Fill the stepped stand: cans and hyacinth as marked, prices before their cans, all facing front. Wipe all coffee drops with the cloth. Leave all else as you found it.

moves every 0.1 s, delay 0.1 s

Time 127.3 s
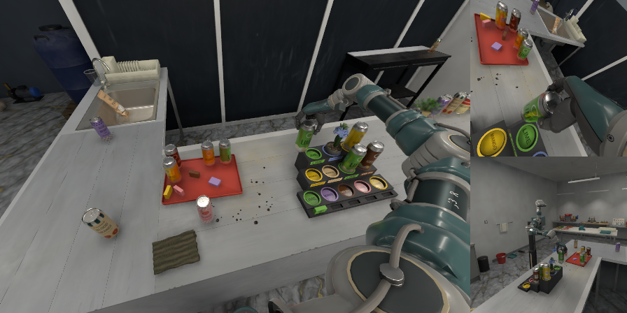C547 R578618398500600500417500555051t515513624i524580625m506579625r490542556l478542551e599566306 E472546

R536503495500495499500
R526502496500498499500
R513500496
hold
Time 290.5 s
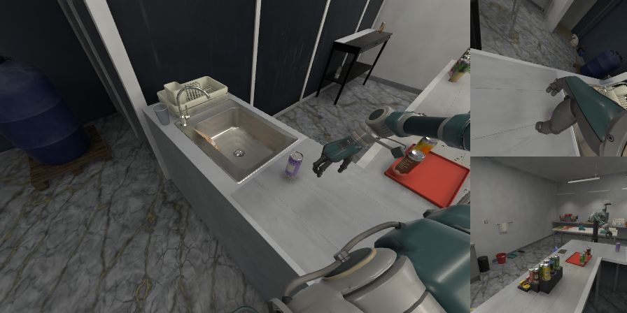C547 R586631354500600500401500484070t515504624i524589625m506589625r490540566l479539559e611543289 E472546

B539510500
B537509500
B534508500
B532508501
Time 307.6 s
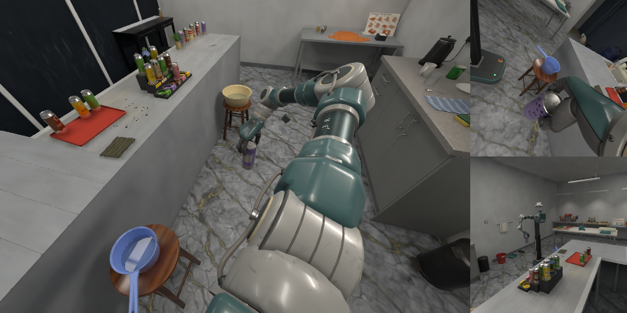C548 R515641386500600500422500438049t514516624i524580625m506580625r489542556l478542551e560551339 E440547

B496481499
B497484499
B498487499
B498490499
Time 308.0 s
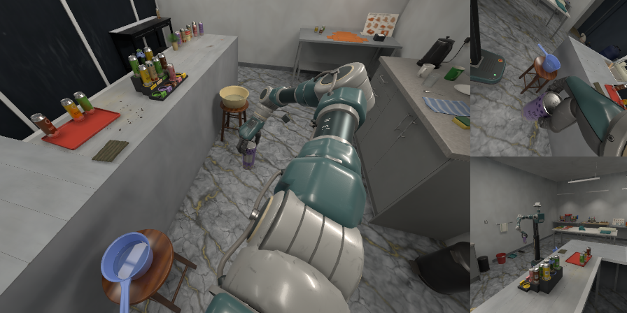C548 R515641386500600500422500438049t514516624i524580625m506580625r489542556l478542551e559551339 E440547

B499494500
hold
B500498500
B501496500
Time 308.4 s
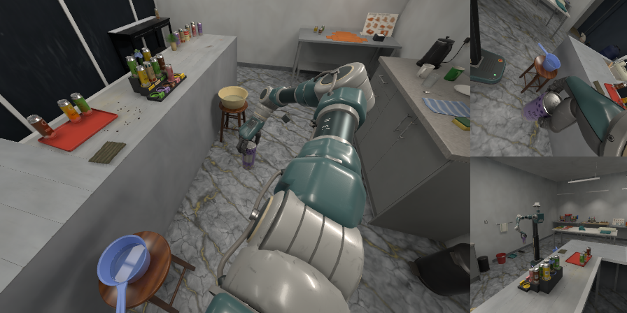C548 R515641386500600500422500438049t514516624i524580625m506580625r489542556l478542551e559551338 E440547

B503492500
B505489500
B506485500
B507482500
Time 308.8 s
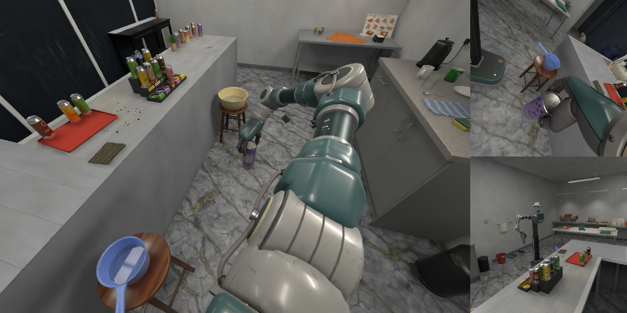C548 R516641387500600500422500438049t514516624i524580625m506580625r489542556l478542551e559552340 E440547

B509479500
B510476500
B511474500
B512471500
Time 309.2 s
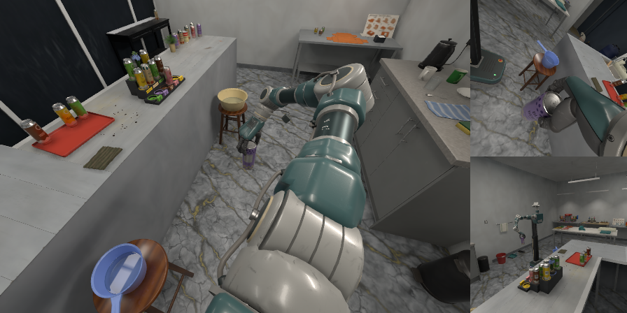C548 R516641386500600500422500438049t514516624i524580625m506580625r489542556l478542551e559552341 E440547

B513469500
B514466500
B515463500
B516461500
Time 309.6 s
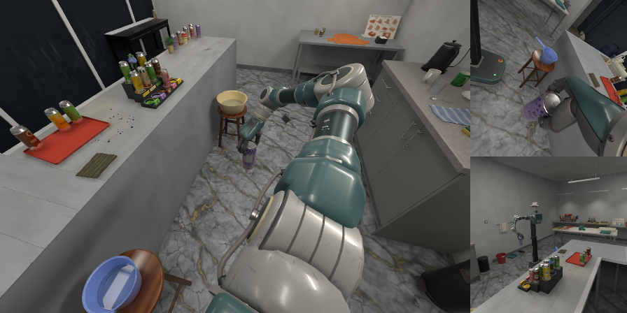C548 R516641386500600500422500438049t514516624i524580625m506580625r489542556l478542551e559552341 E440547

B517459500
B517458501
B518456500
B519455500
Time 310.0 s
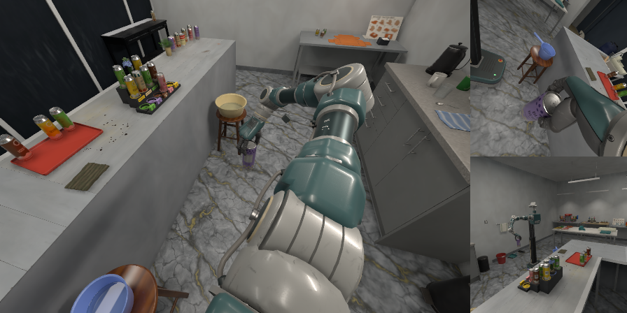C548 R515641386500600500422500438049t514516624i524580625m506580625r489542556l478542551e559552339 E440547

B519454500
B519454501
B519453501
B520452500
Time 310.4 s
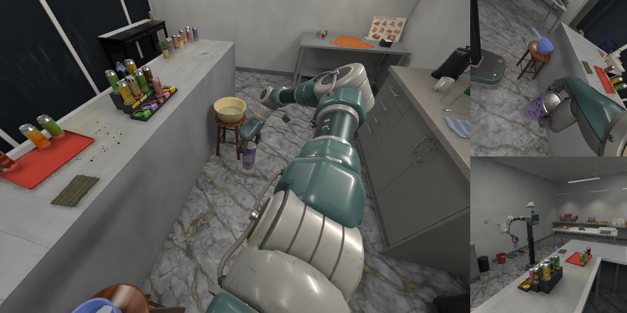C548 R516641386500600500422500438049t514516624i524580625m506580625r489542556l478542551e559551339 E440547

B520452500
B520452500
B520453500
B519453500
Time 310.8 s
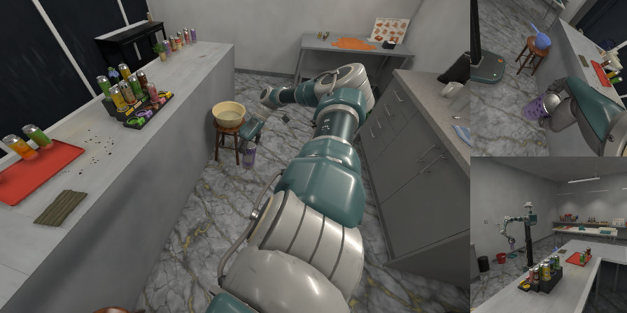C548 R515641386500600500422500438049t514516624i524580625m506580625r489542556l478542551e559551339 E440547

B519455500
B518455500
B518457500
B517458500
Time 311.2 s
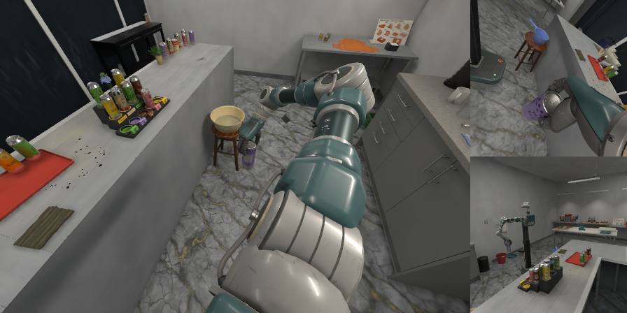C548 R515641386500600500422500438049t514516624i524580625m506580625r489542556l478542551e560551341 E440547

B517460501
B516461500
B515464500
B514466500
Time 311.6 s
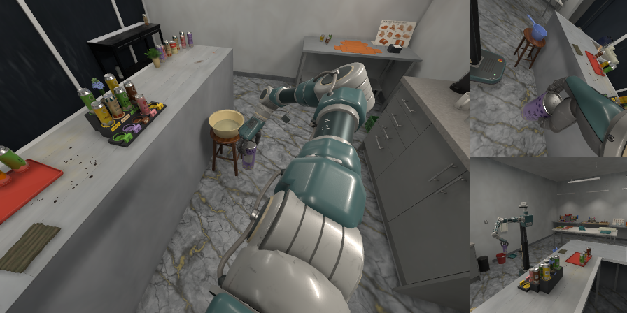C548 R515641386500600500422500438049t514516624i524580625m506580625r489542556l478542551e560551341 E440547

B513469501
B512471500
B511474500
B510477500
